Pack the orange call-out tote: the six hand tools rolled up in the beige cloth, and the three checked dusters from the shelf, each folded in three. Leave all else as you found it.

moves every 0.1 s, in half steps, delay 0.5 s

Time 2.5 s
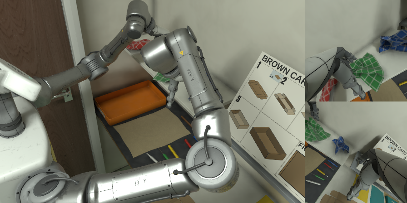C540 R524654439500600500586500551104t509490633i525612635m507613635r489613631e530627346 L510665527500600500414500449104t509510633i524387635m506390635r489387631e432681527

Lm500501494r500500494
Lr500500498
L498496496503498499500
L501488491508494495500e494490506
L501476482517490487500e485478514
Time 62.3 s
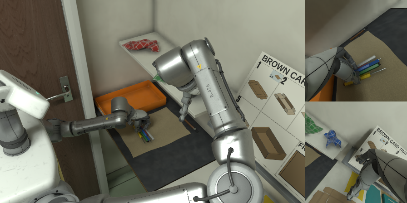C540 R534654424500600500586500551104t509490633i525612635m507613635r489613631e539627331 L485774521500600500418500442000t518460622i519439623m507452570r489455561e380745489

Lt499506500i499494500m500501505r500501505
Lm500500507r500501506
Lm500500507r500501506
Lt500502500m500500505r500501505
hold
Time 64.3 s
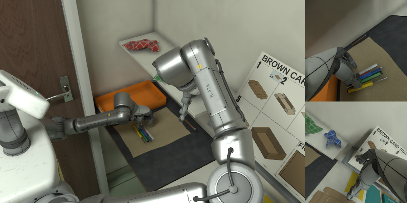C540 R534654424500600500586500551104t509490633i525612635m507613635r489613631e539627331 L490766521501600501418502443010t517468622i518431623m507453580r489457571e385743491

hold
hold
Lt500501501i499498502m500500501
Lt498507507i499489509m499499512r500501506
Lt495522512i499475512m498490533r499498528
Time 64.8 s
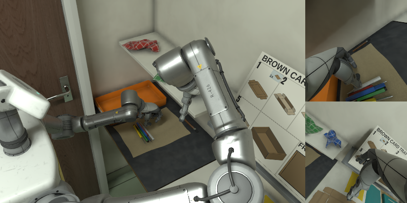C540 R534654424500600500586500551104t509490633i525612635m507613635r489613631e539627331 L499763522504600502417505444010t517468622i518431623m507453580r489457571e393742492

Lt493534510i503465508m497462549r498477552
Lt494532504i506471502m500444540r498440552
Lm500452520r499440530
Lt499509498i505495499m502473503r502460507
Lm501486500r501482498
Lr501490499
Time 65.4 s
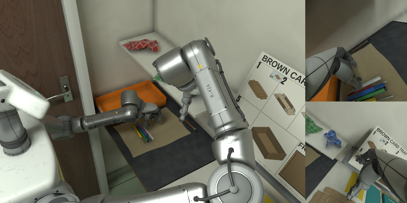C540 R534654424500600500586500551104t509490633i525612635m507613635r489613631e539627331 L499763522504600502417505444050t512489634i518404636m505442616r488454602e393742492

L509498501t501495500i500500499m501507500r500503499
L522498506503500499500t501492501i500503500m500512500r500510500
L536500510504502498500t502490500i500506499m500511500r500511500
L547500512503502495500t502490500i500504498m500508500r500509500
L553500513503502495500t502489500i500503498m500509500r500509500
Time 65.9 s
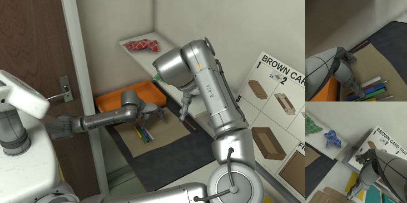C540 R534654424500600500586500551104t509490633i525612635m507613635r489613631e539627331 L499763522504600502417505444103t509510633i525391636m506390635r489391632e393742492

L555500514503502495500t502489500i500504499m500510500r500510500
L555500514503502495500t502489500i500507500m500511500r500510500
L550500514503502495500t502489500i500510500m500511500r500511500
L544500512t502490500i500510500m500511500r500511500
L534498509502502497500t502491500i500511500m500511500r500511500e532486505
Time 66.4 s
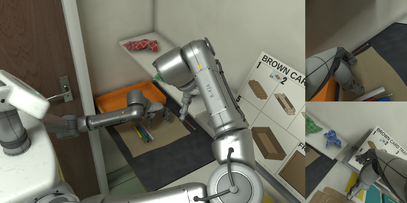C540 R534654424500600500586500551104t509490633i525612635m507613635r489613631e539627331 L509764525507600504417508445077t511495634i524400635m506405635r489404632e402740493

L523498504t501491500i500511500m500511500r500511500e520488505
Lt501492500i500511500m500505500r500506500
L501496498501500498500t501492501i500511500m500505500r500506500
Lt500498500i500511500m500503500
L498498499t500497500i500505500
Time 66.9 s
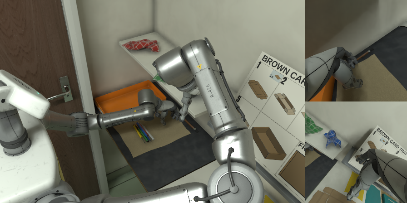C540 R534654424500600500586500551104t509490633i525612635m507613635r489613631e539627331 L523764529509599506416511447045t514479634i524413635m506422635r489421632e412737493

Lt500499500i500501500
Lt500494499i500501499m500502499
L497498501t500499500i500502500m500501500
Lt500499500i500501500
Lt500496499i500503500m500501500
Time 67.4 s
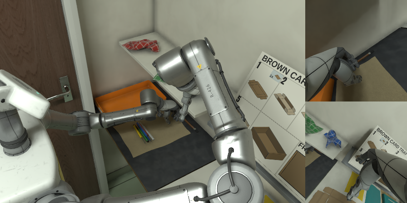C540 R534654424500600500586500551104t509490633i525612635m507613635r489613631e539627331 L524764529510599506416512447024t515470634i524430636m506431635r489430632e413736493

Lt500501500i501500500m500499500
Lt500501500
Lt499504501i500497500m500497500r500498500
L507500500499500502500t499506500i500495500m500495500r500495500
L517502503497500505500t499509500i500492500m500492500r500492500
L525502505496502507500t498510500i500490500m500490500r500490500
L526504507496502507500t498511500i500489500m500489500r500489500
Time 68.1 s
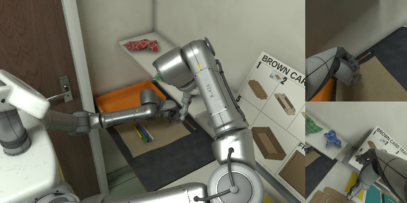C540 R534654424500600500586500551104t509490633i525612635m507613635r489613631e539627331 L524764530510599506416512447019t516467634i525431635m506431635r489431632e413736494

L528504508495502509500t498511500i500489500m500489500r500489500
L526504507495502509500t498511500i500489500m500489500r500489500
L525504505496500507500t498511500i500489500m500489500r500489500
L521506503497500505500t498511500i500489500m500489500r500489500
L518506501498500503500t498511500i500489500m500489500r500489500
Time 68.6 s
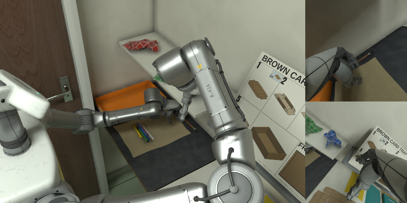C540 R534654424500600500586500551104t509490633i525612635m507613635r489613631e539627331 L528765531506600504415507448040t514477634i525421635m506421635r489421632e418734494

L515504502498500503500t498511499i500489500m500489500r500489499
L511506502t498511499i500492500m500489500r500489499
L508506502499500502500t498510499i500491500m500489500r500491500
L502512501m500493500r500493500
L501512498i500496500
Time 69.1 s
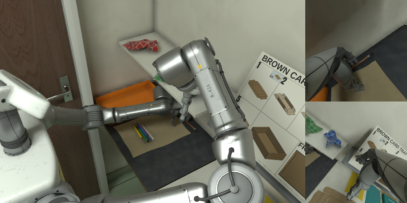C540 R534654424500600500586500551104t509490633i525612635m507613635r489613631e539627331 L535768532499600499414499448079t511496634i525401635m506401635r489401632e430728494

L499516497
L498516499
L497514498
L498510499
L498506499
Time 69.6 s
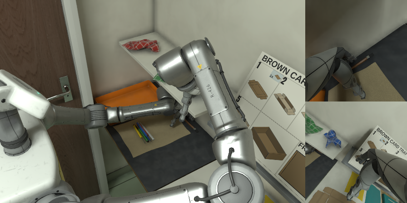C540 R534654424500600500586500551104t509490633i525612635m507613635r489613631e539627331 L537771533497600498415496448104t509510633i525389635m507387636r489387631e433726493

hold
hold
hold
L495502497m500499500
L491502495
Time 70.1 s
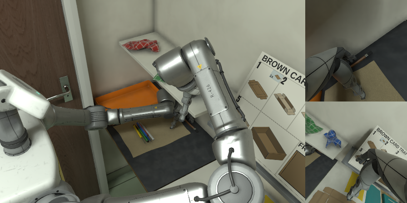C540 R534654423500600500586500551104t509490633i525612635m507613635r489613631e539627331 L537774533498600498414497448104t509510633i525388635m507388635r489387631e433727492

L489502496m500499500
L487500495
L486500492m500503501
L488500493
L491500495m500504501
L493500496m500505501
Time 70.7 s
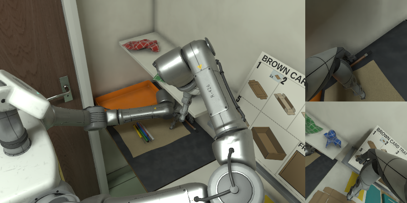C540 R534654423500600500586500551104t509490633i525612635m507613635r489613631e539627331 L537775532498600499414498448104t509510633i525388635m506385635r489387631e432728492

L495494497
L497488498m500506501
L498478499
L500470500m500499500
L500472500
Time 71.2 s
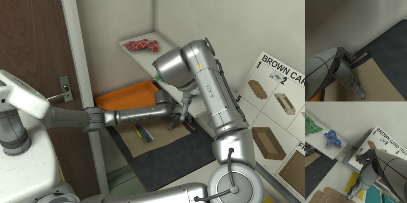C540 R534654423500600500586500551104t509490633i525612635m507613635r489613631e539627331 L534775531498600498414498448104t509510633i525388635m507385635r489387631e429729492

L498478499
L499486497
Lm500499500
L498498499
hold
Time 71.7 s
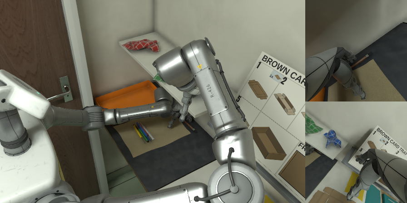C540 R534654424500600500586500551104t509490633i525612635m507613635r489613631e539627331 L534770531497600498415497448104t509510633i525388635m507389636r489387631e429729493

hold
Li498500500m499507500r500502500
Li496500500m498532493r499521500
Li493500500m499557471r499555485
Li493500500m501552452r500565453
Lm502529459r501542444
Lr502513459
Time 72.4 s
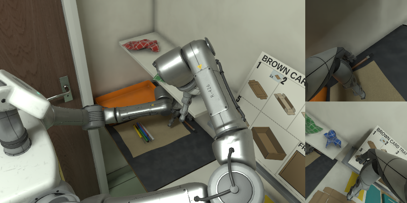C540 R534654424500600500586500551104t509490633i525612635m507613635r489613631e539627331 L534768531497600498415497448104t509510633i525388635m507387636r489387631e430728494

Lm500502492r501501487
Lm500501494r501500495
Lt501497501i500502501
L500498500t501493501i500505501
Lt502490500i500508500
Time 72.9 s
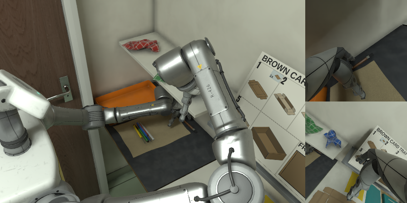C540 R534654424500600500586500551104t509490633i525612635m507613635r489613631e539627331 L534768531497600498415497448073t509510633i517389635m507452588r488457580e430728494

L503496499t502490500i500510500
L503496499t502491500i500510500
L503498502t502491498i500510497
L503498502t502490494i500510493
L507498504t503490491i500510490
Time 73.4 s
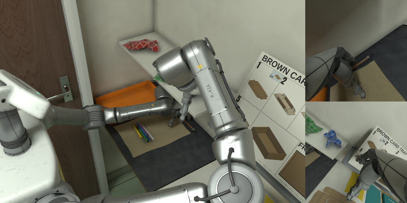C540 R534654424500600500586500551104t509490633i525612635m507613635r489613631e539627331 L534768531497600498415497448065t510504634i516394636m507453581r490456571e430728494

L509502505504498498500t503490490i500509491
L515506507506498494500t502490494i500509495
L516508508504496493500t502491497i501510498
L518506509505496491500i501510500
L518508509505496491500i501505500
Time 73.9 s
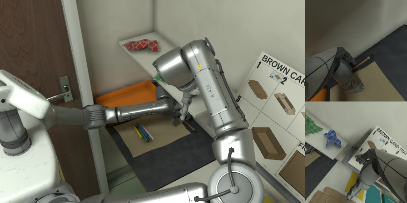C540 R534654424500600500586500551104t509490633i525612635m507613635r489613631e539627331 L536768532497600498415497448039t513488630i517412630m507453581r490456571e432726494

L514506508504496493500t501497500i501505500
L510504506504498493500t501496500i501504500
Li500504500
Lt501496500
L498498499t501496500
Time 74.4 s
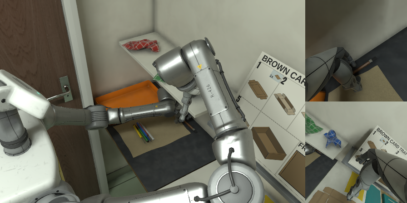C540 R534654424500600500586500551104t509490633i525612635m507613635r489613631e539627331 L541771535502600501416503446019t516475622i518427624m507453581r490456571e435726491

Lt500498500i500503499m500500499
L499498497i500502500m500500499
L499498497t500497500i500503500m500499500
L501500498t501495500i500502500m500500501
L504502498t500499500i500501500
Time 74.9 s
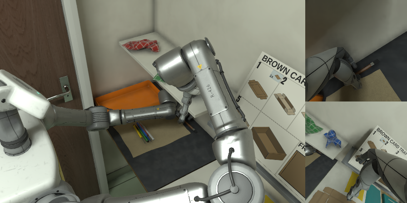C540 R534654424500600500586500551104t509490633i525612635m507613635r489613631e539627331 L543772536506600504417507445012t516470622i518431624m507453580r490456571e435727491

L504504498500502500500t500497499i501504498m500500499r500500499
L504504498t500499500i500501500m499500500r499500500
L501504498t500498500i500502500m499500500
L501506498t500496499i500503499m500500497r500500497
L498508499t500500501i500499500m500500501r501500500
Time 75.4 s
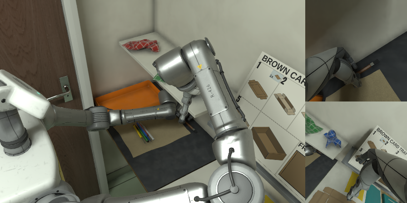C540 R534654423500600500586500551104t509490633i525612635m507613635r489613631e539627331 L543772536506600504417507445005t517465622i518434624m507453580r490456571e436726490

L498508499
L497510498i500498501r500500502
L497512498
L498512499
L499508497
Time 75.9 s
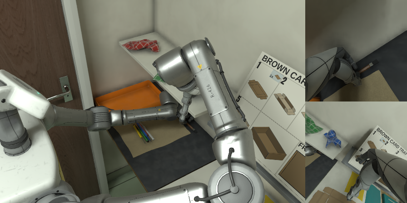C540 R534654423500600500586500551104t509490633i525612635m507613635r489613631e539627331 L545774536506600503416507446001t518462621i519437623m507453578r489456569e437726489

L499504497
hold
hold
L498502499
hold
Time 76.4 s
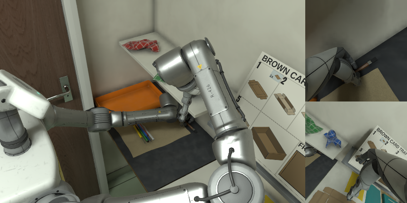C540 R534654423500600500586500551104t509490633i525612635m507613635r489613631e539627331 L544777536506600503416507446003t517464623i519435624m506453581r489456571e438727489

Lt500498500i499502500
Lt501495500i500505500
hold
Lt501495500i501505500
Lt500499499i500502499m500499500
Lt500496498i501505497m500500497r500500497
Lm500500496
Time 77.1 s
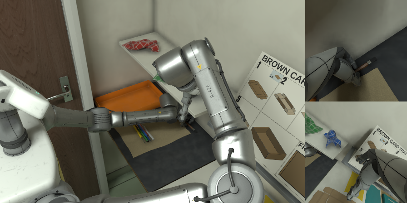C540 R534654423500600500586500551104t509490633i525612635m507613635r489613631e539627331 L545778536506600503416507446003t517463622i519435624m506453581r489456571e438727488

Lt500495499i501506498r500500497
Lt500495499m500500497r500500497
Lt500495499m500500497r500500497
Lm500500497r500500497
Lm500500497r500499497
L497498498m500500497
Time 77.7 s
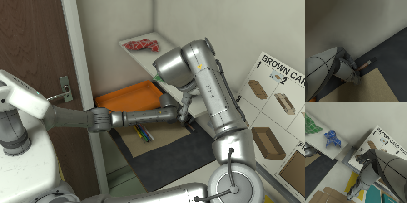C540 R534654423500600500586500551104t509490633i525612635m507613635r489613631e539627331 L545778536506600504416507446000t518460622i519437623m507453578r489456569e438727488

L497494498
L497488498m500499498r500499498
L497484498
L497482498
L495482497
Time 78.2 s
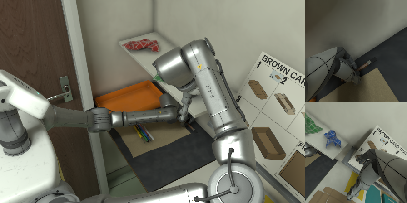C540 R534654423500600500586500551104t509490633i525612635m507613635r489613631e539627331 L545778536506600504416507446000t518460622i519438624m507453573r489456564e438727488

L489484496500502500500
L479482492
L462480486
L450480482
L449484481e452518513
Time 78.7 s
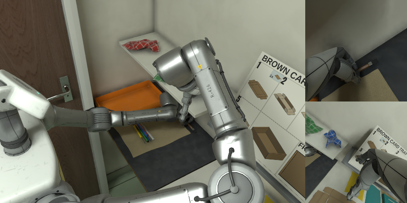C540 R534654423500600500586500551104t509490633i525612635m507613635r489613631e539627331 L544775536506600504416507446000t518459622i519439624m507452570r489455562e437727489

L457486486
L475492492
hold
hold
hold
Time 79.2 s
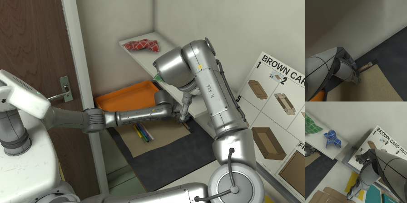C540 R534654423500600500586500551104t509490633i525612635m507613635r489613631e539627331 L536770533506600504416507446000t518459622i519439624m507452570r489455562e425732492

hold
Lt500495498
L499496497
L499496497
hold
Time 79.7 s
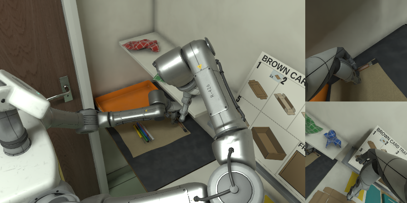C540 R534654424500600500586500551104t509490633i525612635m507613635r489613631e539627331 L531769531506600504416507446000t518459622i519439624m507452570r489455562e422733493

hold
L479494492
L459492487
L444490485501500498500
L437488485
L431488482501498498500
